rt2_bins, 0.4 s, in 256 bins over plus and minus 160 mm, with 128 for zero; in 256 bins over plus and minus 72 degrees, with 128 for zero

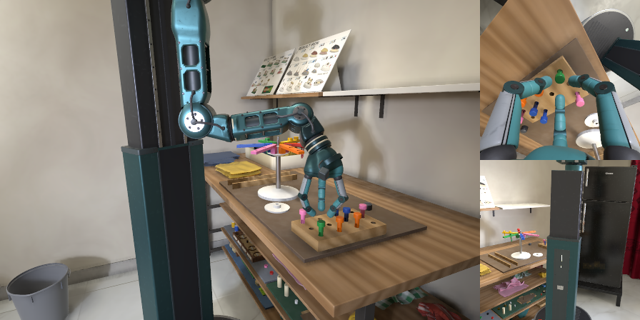R 348 151 117, 0 0 -100, -100 5 0, 32, tips 0 -24 152, 22 12 153, -21 12 153. Base. Camera 649 -476 401, -66 72 -21, 74 67 -3

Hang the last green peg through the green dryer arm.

0 129 128 111 128 128 128 199 128 128 128 128 128 128 128 128 128 128 128 128
